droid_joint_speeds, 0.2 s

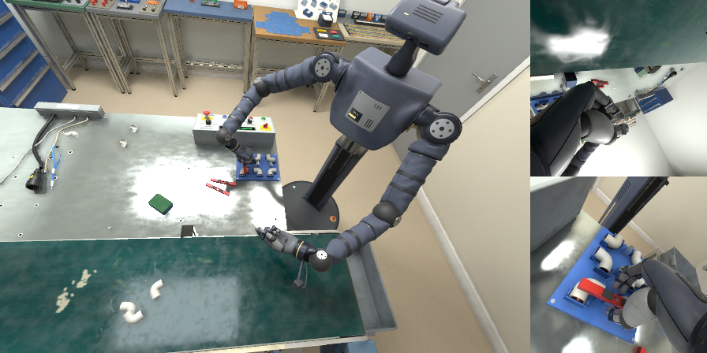R joints 18 52 -37 77 88 -92 -130, 354 -368 52, 2 4 -100, -71 71 1, 30, tips 15 24 125, 24 69 125, 6 69 125, -10 41 64, -22 40 58. L joints 40 13 -31 57 101 -62 102, 648 -6 266, 22 -91 35, -1 36 93, 0, tips 15 -36 125, 16 -58 126, 7 -44 74, -10 -40 66, -21 -40 59. Torso joints 824. Base. Camera 899 121 1011, -48 -30 -83, -67 73 13

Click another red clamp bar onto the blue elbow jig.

[-0.06, 0.11, 0.11, 0.17, 0.12, 0.01, 0.22, 0.68, 0.000, 0.000, 0.000, 0.002, 0.006, -0.004, 0.000, 0.007, -0.002, 0.000, 0.000, 0.008, 0.004, -0.001, 0.005, 0.00, 0.00, 0.00, 0.01, 0.00, 0.00, 0.00, 1.00, 0.000, 0.000, 0.000, 0.000, 0.000, 0.000, 0.000, 0.000, 0.000, 0.000, 0.000, 0.000, 0.000, 0.000, 0.000, 0.000, 0.000, 0.000, 0.00]
